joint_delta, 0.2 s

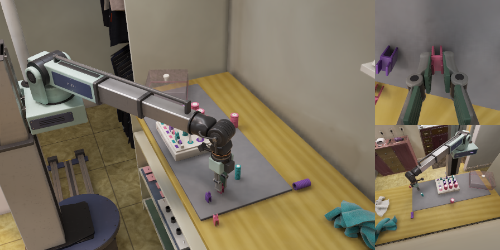R joints 55 88 180 180 0 -88 12, 518 -673 905, 0 0 -100, 92 38 0, 13. Torso joints 668. Base. Camera 71 -1564 1854, 29 77 -57, 93 -37 -3

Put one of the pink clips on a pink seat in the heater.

R499506500500497490501495 B500500500
